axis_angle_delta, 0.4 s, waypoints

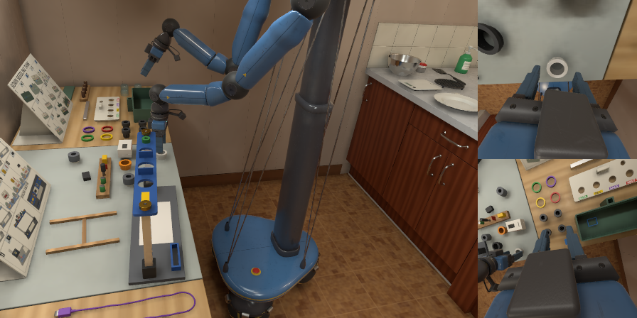R 529 -367 277, 52 0 -85, -11 -99 -7, 35. L 491 -83 61, 0 0 -100, -24 -97 0, 66. Base. Camera 589 1246 813, -27 -81 -52, -96 26 8

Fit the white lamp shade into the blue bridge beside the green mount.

right position: 0.0 0.0 0.0
left position: 0.0 0.0 -2.9; rotation: 0.28 0.66 0.70 0.7
base: 0.0 0.0 0.0
